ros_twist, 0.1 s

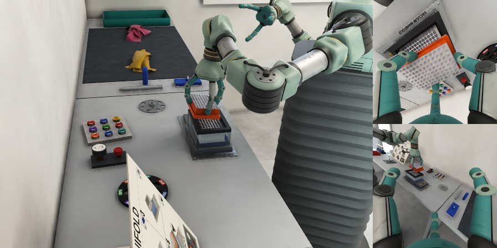R 397 -209 290, 38 92 -7, 87 -38 -30, 142, tips 0 -82 147, 71 41 147, -71 41 147. L 435 335 153, 9 10 -99, -49 87 4, 81, tips 0 49 147, 43 -23 146, -43 -22 147. Base. Camera 152 1350 683, 28 -82 -50, -94 -33 2

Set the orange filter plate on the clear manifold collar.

right_twist: {linear: {x: 0.001, y: -0.005, z: -0.001}, angular: {x: 0.00, y: 0.00, z: 0.00}}
right_gripper: {position: 0.142}
right_thumb: {thumb_x: 0.000, thumb_y: 0.000, thumb_z: 0.000}
right_index: {index_x: 0.000, index_y: 0.000, index_z: 0.000}
right_middle: {middle_x: 0.000, middle_y: 0.000, middle_z: 0.000}
left_twist: {linear: {x: -0.014, y: -0.013, z: -0.060}, angular: {x: 0.03, y: 0.08, z: 0.00}}
left_gripper: {position: 0.066}
left_thumb: {thumb_x: 0.000, thumb_y: 0.000, thumb_z: 0.000}
left_index: {index_x: 0.000, index_y: 0.000, index_z: 0.000}
left_middle: {middle_x: 0.000, middle_y: 0.000, middle_z: 0.000}
cmd_vel: {linear: {x: 0.000, y: 0.000}, angular: {z: 0.00}}
